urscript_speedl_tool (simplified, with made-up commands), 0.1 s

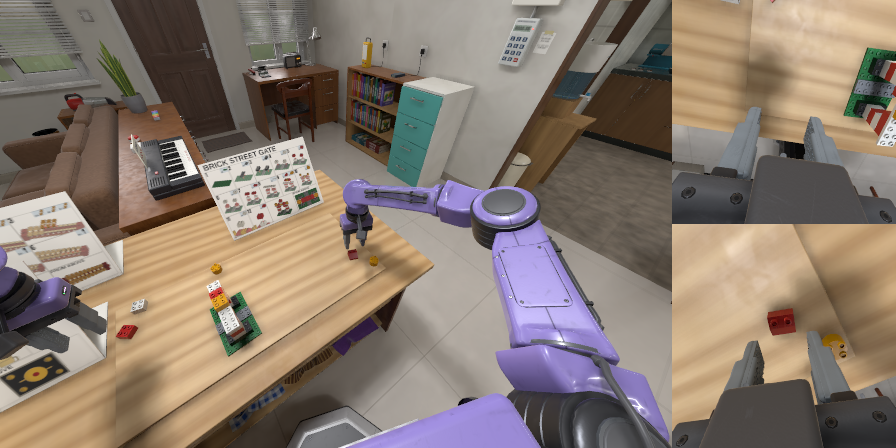R 64 587 503, 0 100 -1, 97 0 25, 45. L -469 432 151, 1 100 0, 82 0 57, 45. Base. Camera 672, 0 70 71, 100 0 0

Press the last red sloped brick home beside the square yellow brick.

right: speedl(in_tool([0.005, -0.020, 0.160, -0.02, 0.08, 0.09]), a=5)
right: rq_move(134)
left: speedl(in_tool([0.000, 0.000, 0.000, 0.00, 0.00, 0.00]), a=5)
left: rq_move(134)
set_base([0.000, 0.000, 0.00])
